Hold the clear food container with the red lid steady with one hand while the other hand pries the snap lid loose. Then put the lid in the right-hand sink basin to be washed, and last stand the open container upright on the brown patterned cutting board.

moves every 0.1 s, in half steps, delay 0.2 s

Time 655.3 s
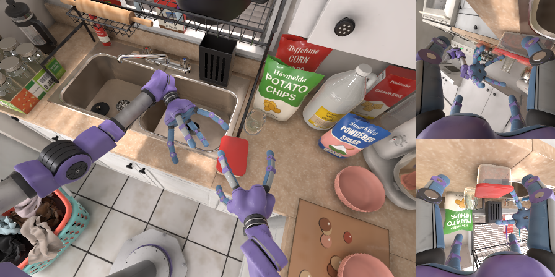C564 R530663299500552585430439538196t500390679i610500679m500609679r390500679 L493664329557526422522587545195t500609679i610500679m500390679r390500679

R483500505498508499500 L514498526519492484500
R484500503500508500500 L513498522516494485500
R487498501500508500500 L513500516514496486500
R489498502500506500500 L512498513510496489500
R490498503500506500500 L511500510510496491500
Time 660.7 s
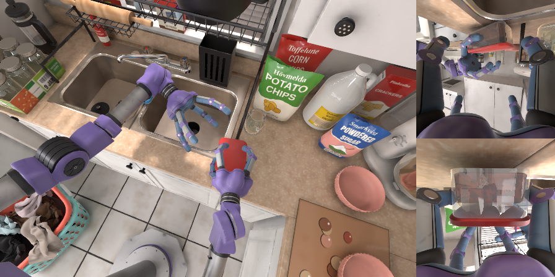C564 R525675319512533594433433532102t500425678i587503679m500547676r452500676 L499663339569529433535567565195t500609679i610500679m500390679r390500679

R500498489500464500500
R499498491500462500500
R499498491500462500500
R501498492500462500500
R502498494500460500500
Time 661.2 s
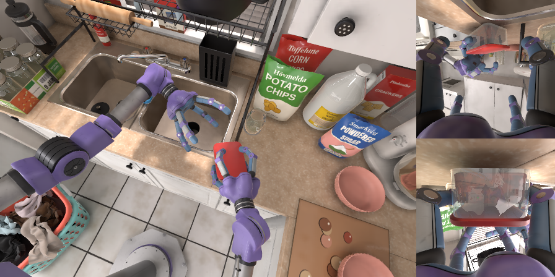C564 R523675316483533593426433510102t500425678i588503679m500547676r452500676 L499663339569529433535567565195t500609679i610500679m500390679r390500679

R503498499500460500500
R502498501500462500500
R500498500500466500500
R502496501500468500500
R502496501500472500500
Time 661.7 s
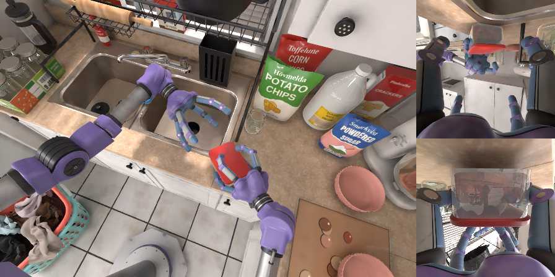C564 R522675315453533582427433485102t500425678i588503679m500547676r452500676 L499663339569529433535567565195t500609679i610500679m500390679r390500679

R499498502500474500500
R500504500500478500500i486494500
R500508500500484500500
R500514500500488500500
R499516502500492500500
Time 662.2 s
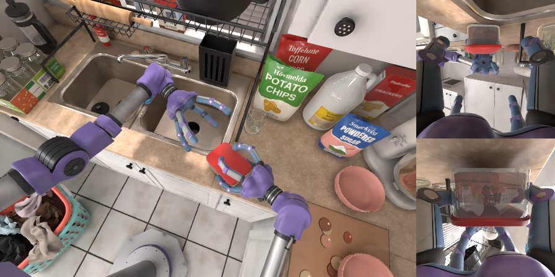C564 R522675315436533570432433469102t500425678i588503679m500547676r452500676 L499663339569529433535567565195t500609679i610500679m500390679r390500679

R499510502
R500502500498498499500
hold
hold
L513506483497500497500t500494500i494500500m500506500r506500500
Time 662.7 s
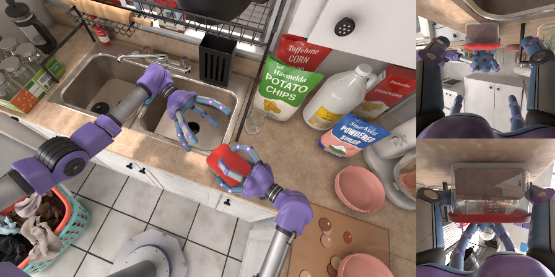C564 R522678315433533567434433466102t500425678i588503679m500547676r452500676 L499663339569529433535567565195t500609679i610500679m500390679r390500679

L526512465492502493500t500488500i488500500m500512500r512500500
L537516452490504492500t500489500i488500500m500512500r512500500
L540514451490504492500t500492500i489500500m500511500r511500500
L538514454t500495500i489500500m500511500r511500500
L535512462497500497500t500495500i489500500m500511500r511500500
